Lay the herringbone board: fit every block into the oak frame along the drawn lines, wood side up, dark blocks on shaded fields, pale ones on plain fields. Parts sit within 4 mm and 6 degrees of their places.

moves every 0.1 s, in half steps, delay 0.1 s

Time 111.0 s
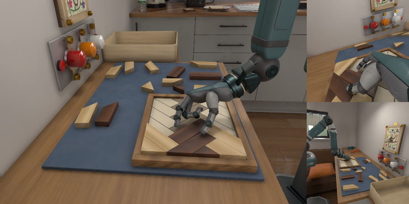C529 R518583371456560433419506558037t516510624i516582625m507544570e579466394

Rm500500504
Rm500500503
hold
hold
R506492506502500496500
R516486511503500488500
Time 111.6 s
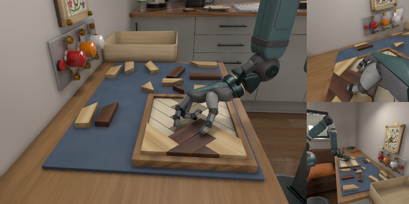C529 R519583372458562434419507559037t515511624i516582625m507544574e580465394

R533488521509502474500
R543498528510502464500
R539508524509502470500
R525516515507500480500
R512512503504498490500
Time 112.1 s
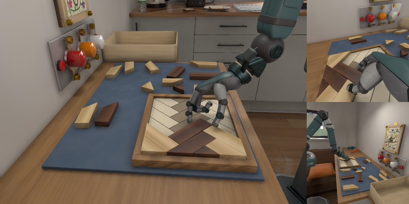C529 R528584377472574439423521560037t515511624i516582625m507544574e589456398

R508504496502498496500
R506500494
R502500496500498500500
hold
R500498500
R498492500
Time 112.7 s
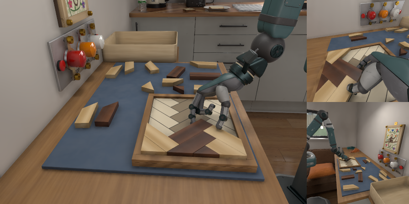C529 R529585376474575439423522559037t515511624i516582625m507544574e590456398

R498488502
R498480502
R500474502500500500500
R500480500
hold
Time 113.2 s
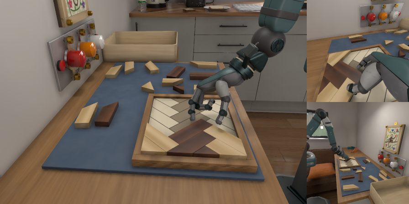C529 R529580377474575439423521560037t515511624i516582625m507544574e595453399

hold
hold
hold
hold
R497490512504500502500t500503500i500497500
R491482530510496504500t500507500i500493500m500500497
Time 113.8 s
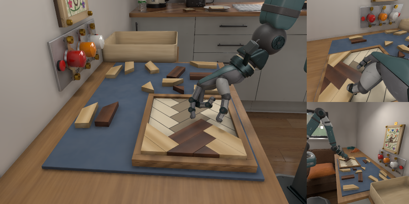C529 R528578378474576441422520559035t515512624i516581625m507544574e596452399

R482478559522492507500t500503500i500497500m499500500
R474482587532488509500t500499500i500501500
R468486605540486508500m500500502
R465490616544484508500
R465494620546482506500
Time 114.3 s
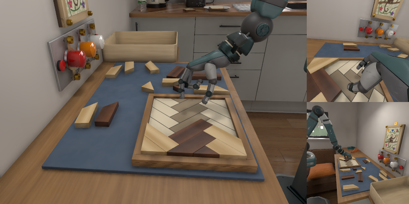C529 R521575404474590465414495551034t515513624i516580625m506544574e598450408

R465496620548482504500
R465498622550482502500
R465500622550480500500
R465502620550480496500
R465504618550478494500
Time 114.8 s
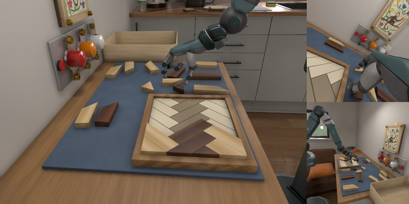C529 R512575433477597500407478531034t515513624i516580625m506544574e594453418

R465506618552478494500
R465508620552478492500
R465510620552478490500
R467512617552478488500
R467516615552476488500
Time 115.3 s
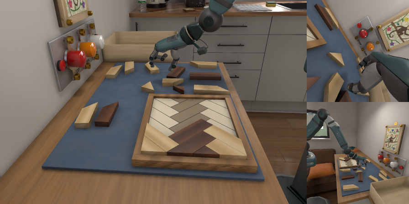C529 R502577469481588544402481497034t515513624i516580625m506544574e587461429

R467520613551476486500
R468526607547478486500
R474528595541482486500
R483528567530486491500
R490524538518492493500
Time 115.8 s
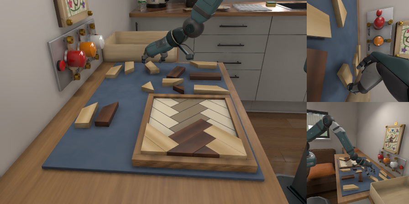C529 R495583493481570569403497476034t515513624i516580625m506544574e579474440

R495514516508496498500
hold
hold
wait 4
R502500498
hold
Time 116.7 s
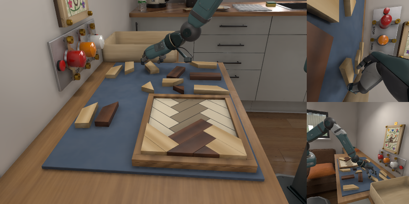C529 R494584494481568570403498476034t515513624i516580625m506544574e578476441

hold
hold
R498508500t500506500i500495500
R498518502502500500500
R498520502
R500514500t500504500i500496500
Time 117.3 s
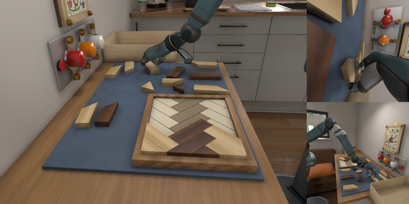C529 R494587495481568571403498475027t515518624i516576625m506544574e577478442

R500508498500500500500i500496500
Rt500503500i500496500
R500500500t500503500i500496500
Rt500501500i500499500
Rt500504499i500495499m500500498
R500500500498500498500t500505499m500500497
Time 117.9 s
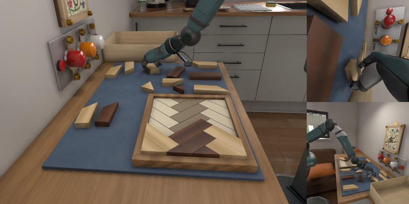C529 R494588494481568571403498475023t515520624i515572625m506544574e576478442

R498498502490506498500t500507499i500494499m500500497
R498494504480512497500m500500497
R496494504470518495500m500500497
R496494504462526496500i501494499m500500497
R496494506460532496500t500505499m500500497
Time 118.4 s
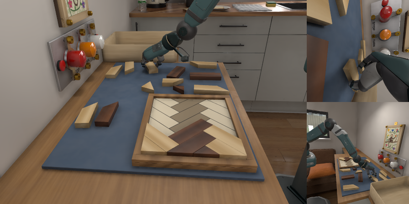C529 R494588495492582557401498489022t515521624i515572625m506544569e577477442

R498496508460534498500
R498498506464534502500m500500497
R498500504470532503500
R498500504476526503500
R498498504482520503500
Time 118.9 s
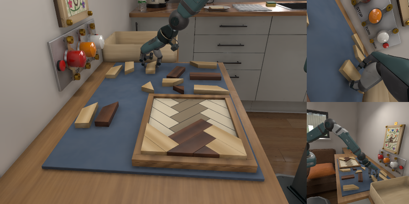C529 R494588495503596529402498519022t515521624i515572625m507544565e577479444

R500496502490512502500
R500490500
R500478496
R501468488500498500500
R504464454502492500500
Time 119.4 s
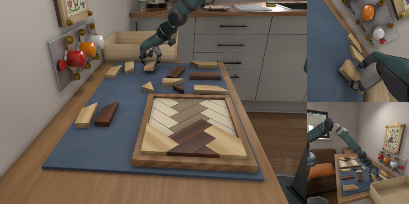C529 R494583493503597525403498523022t515521624i515572625m507544565e579476443

R504466416502484500500
R507474386504480500500
R509480372502476500500
R508484366502474498500
R508486362502472498500
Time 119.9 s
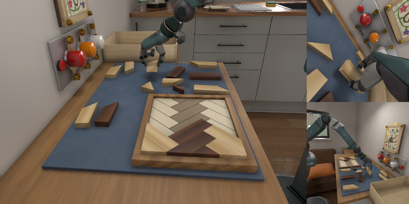C529 R496577462498596528400498502022t515521624i515572625m507544565e583464429

R508490360502472500500
R508490360502472502500
R508492358502470500500
R508496356502468500500
R508498358502468500500
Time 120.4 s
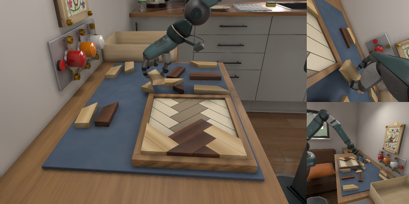C529 R498575426490595530403497475022t515521624i515572625m507544565e587458415

R508498358502468500500
R508500356502468502500
R508502358502468502500
R510506359502468502500
R509510370502470502500
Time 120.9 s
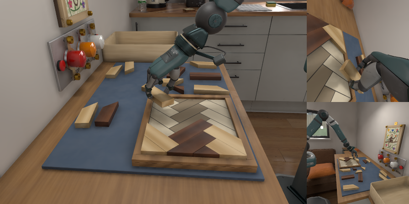C529 R501575390480594528415497448022t515521624i515572625m507544565e589456402

R506518400500478500500
R503522436500488500500
R503514468500494500500
hold
hold
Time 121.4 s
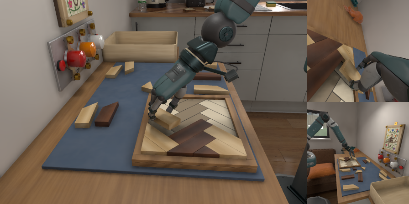C529 R501578379477594527419498441022t515521624i515572625m507544565e587459396

R500500496498500500500
hold
R500500500t501506499m500501499
hold
hold
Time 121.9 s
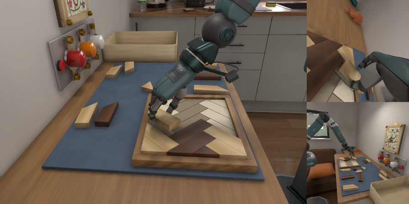C529 R501579378477594526419497441022t515521624i515572625m506545564e586459396

hold
R500500500498502502500
R500500500494504504500
R500502500496504504500
R500504500
R498508500
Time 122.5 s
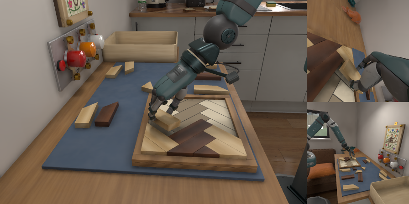C529 R501579378476594525418494443022t515521624i515572625m506545564e586459396

R500512500
R500512500
R500512500
R500512500
R500510500
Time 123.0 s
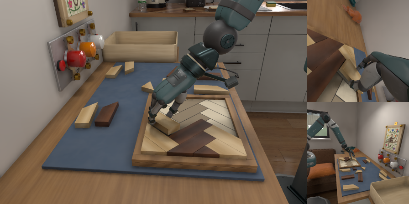C529 R501582378476594525418494443022t515521624i515572625m506545564e584461395

R498504496
R498502494500500500500
hold
R500502496498500500500
hold
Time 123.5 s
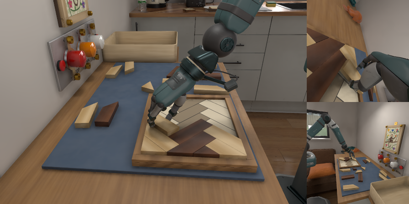C529 R500583377476594524418493443022t516521624i515571625m506545564e583461395

R500500498500500498500
hold
hold
R500502500t501504500i501496500
R498504500498502500500t500501500i500499500
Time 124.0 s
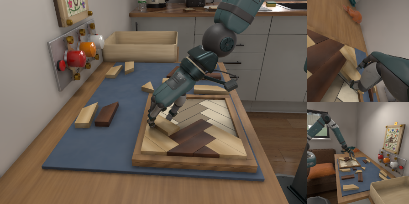C529 R500583377476594524418493443023t515520624i515571625m506545564e583461395

Rt500499500i500501500
R500500500t500497500i500504500
R502490506500502498500t500496500i500506500
R507476518496508500500t500493500i500510500m500499504
R520472547488522500500t500495500i500507500m500500506
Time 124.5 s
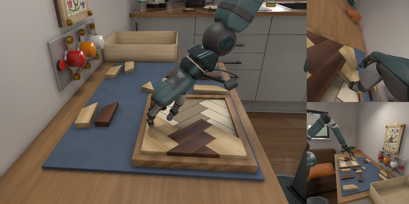C529 R501581378477595523416492446030t515516624i515577625m507544565e585460396

R531478579480536501500m500500506
R540484604474548503500m500500506
R547488618470554505500
R551492622468558505500
R551494624468558507500m500500501
